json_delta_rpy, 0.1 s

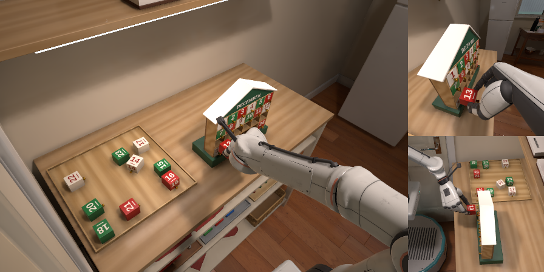R 545 -152 137, 54 5 -84, 9 -100 0, 21, tips 21 38 177, 22 97 178, 10 64 89, -15 61 79, -31 59 72. Base. Camera 89 345 852, 55 -44 -71, -58 -81 6

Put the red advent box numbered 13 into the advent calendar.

{"arm": {"position": {"x": 0.9, "y": 0.1, "z": -0.3}, "grip": 0.05}}
